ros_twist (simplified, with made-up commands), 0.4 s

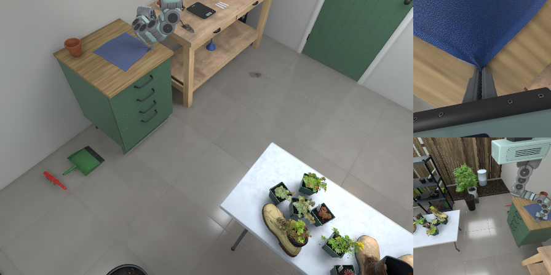R 426 -116 914, 0 0 -100, 77 -64 0, 4. Base. Camera -885 1018 2268, 30 -47 -83, -78 -63 7

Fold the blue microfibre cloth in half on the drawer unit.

twist: {linear: {x: 0.006, y: 0.039, z: 0.072}, angular: {x: 0.00, y: -0.01, z: 0.26}}
gripper: {position: 0.000}
cmd_vel: {linear: {x: 0.000, y: 0.000}, angular: {z: 0.000}}
